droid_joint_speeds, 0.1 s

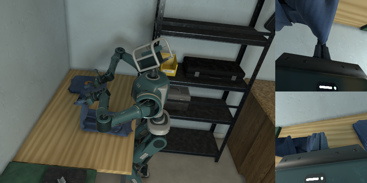R joints 105 36 -107 125 34 -75 -83, 524 -91 1054, 86 8 -51, 9 -100 1, 2. L joints 89 42 -91 127 29 -81 -94, 519 106 1055, 86 -9 -50, 10 100 0, 4. Torso joints 390. Base. Camera 136 1362 2025, -1 -83 -55, -99 -5 9

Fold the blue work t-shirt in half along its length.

[0.09, 0.02, 0.09, 0.33, 0.12, -0.27, 0.11, 1.00, 0.08, 0.04, 0.05, 0.36, 0.06, -0.31, 0.10, 1.00, 0.000, 0.000, 0.000, 0.00]
